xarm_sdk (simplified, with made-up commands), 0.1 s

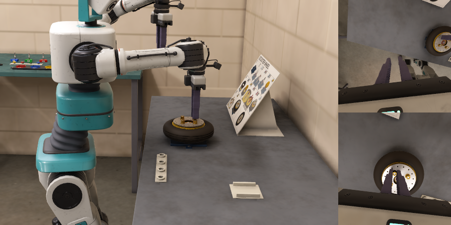R 466 40 948, 1 1 -100, -7 -100 -1, 12. L 384 335 1150, 0 0 -100, 20 -98 0, 24. Base. Camera -3 -1583 1486, 21 93 -30, 98 -21 2
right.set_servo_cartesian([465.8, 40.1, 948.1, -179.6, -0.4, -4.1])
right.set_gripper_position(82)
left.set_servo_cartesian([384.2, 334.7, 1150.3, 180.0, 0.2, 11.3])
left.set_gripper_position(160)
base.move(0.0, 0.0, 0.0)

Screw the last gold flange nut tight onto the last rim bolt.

right.set_servo_cartesian([463.9, 39.7, 947.1, -179.9, 0.0, -32.6])
right.set_gripper_position(2)
left.set_servo_cartesian([384.1, 334.5, 1150.4, 180.0, 0.2, 11.3])
base.move(0.0, 0.1, 0.0)
